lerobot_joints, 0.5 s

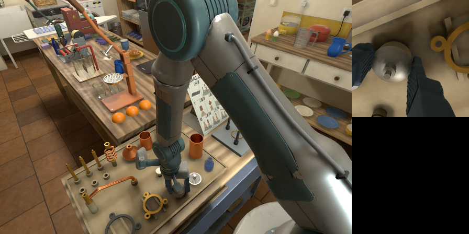R joints 4 45 128 -1 7 42, 432 -30 37, 0 0 -100, 71 71 0, 48. Torso joints 312. Base. Camera 148 234 738, 52 -55 -66, -74 -67 -3
{"j1.pos": 4.2, "j2.pos": 45.4, "j3.pos": 127.8, "j4.pos": -1.4, "j5.pos": 6.7, "j6.pos": 42.2, "grip.pos": 53, "t1.pos": 311.5, "forward.pos": 0.0, "left.pos": 0.0, "turn_left.pos": 0.0}

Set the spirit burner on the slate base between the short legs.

{"j1.pos": 4.1, "j2.pos": 41.2, "j3.pos": 128.9, "j4.pos": -1.1, "j5.pos": 9.9, "j6.pos": 41.9, "grip.pos": 43, "t1.pos": 311.6, "forward.pos": 0.0, "left.pos": -0.2, "turn_left.pos": 0.0}
